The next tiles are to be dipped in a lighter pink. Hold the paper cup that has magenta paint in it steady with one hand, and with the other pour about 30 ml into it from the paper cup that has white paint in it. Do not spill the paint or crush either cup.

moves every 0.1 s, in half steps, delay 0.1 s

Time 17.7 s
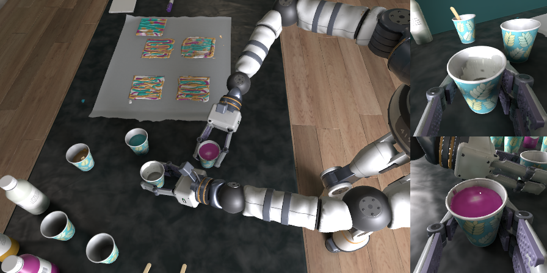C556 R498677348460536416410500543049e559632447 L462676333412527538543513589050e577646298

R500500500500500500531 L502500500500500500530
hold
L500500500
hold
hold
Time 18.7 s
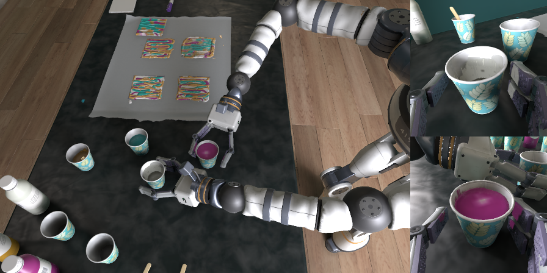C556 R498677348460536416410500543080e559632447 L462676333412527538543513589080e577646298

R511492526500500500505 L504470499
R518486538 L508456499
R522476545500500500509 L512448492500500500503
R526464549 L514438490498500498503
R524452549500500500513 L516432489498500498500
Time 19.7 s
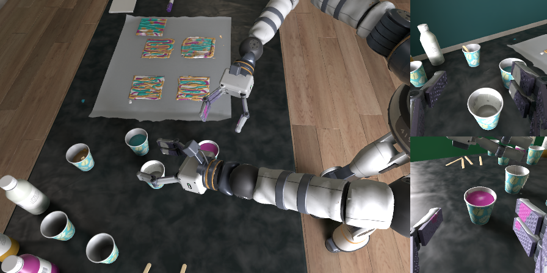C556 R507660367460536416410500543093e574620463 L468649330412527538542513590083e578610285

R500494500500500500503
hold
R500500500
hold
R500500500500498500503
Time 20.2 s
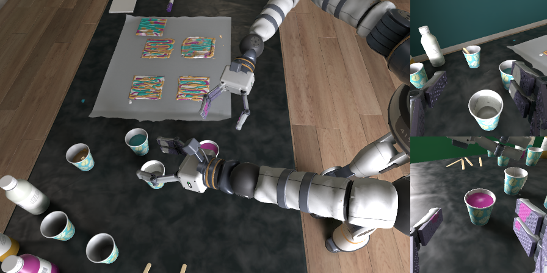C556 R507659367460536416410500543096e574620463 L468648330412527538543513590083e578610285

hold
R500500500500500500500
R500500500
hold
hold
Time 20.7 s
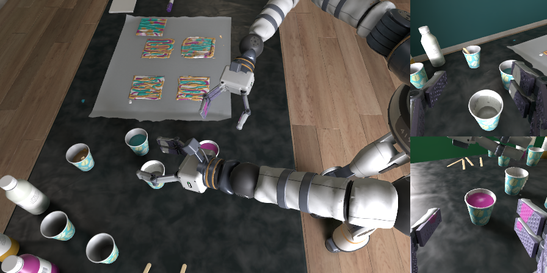C556 R507659367460536416410500543096e574620463 L468648330412527538543513590083e578610285

hold
hold
hold
hold
hold
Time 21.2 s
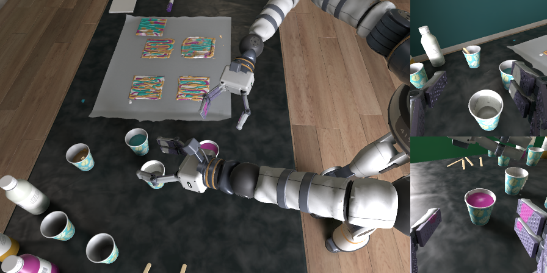C556 R507659367460536416410500543096e574620463 L468648330412527538543513590083e578610285

hold
hold
hold
hold
hold
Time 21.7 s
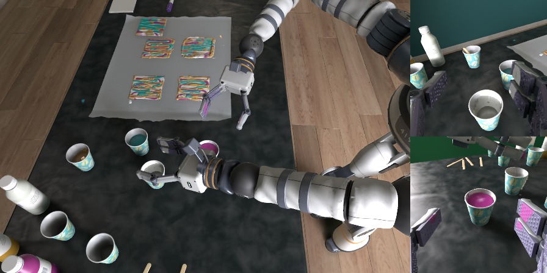C556 R507659367460536416410500543096e574620463 L468648330412527538543513590083e578610285

hold
hold
hold
hold
hold
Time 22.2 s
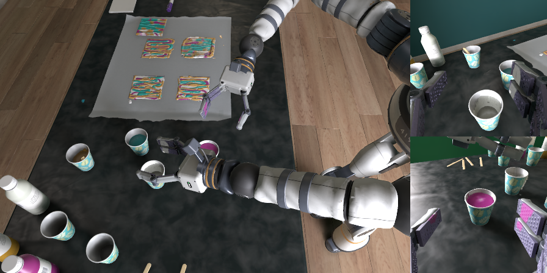C556 R507659367460536416410500543096e574620463 L468648330412527538543513590083e578610285

done
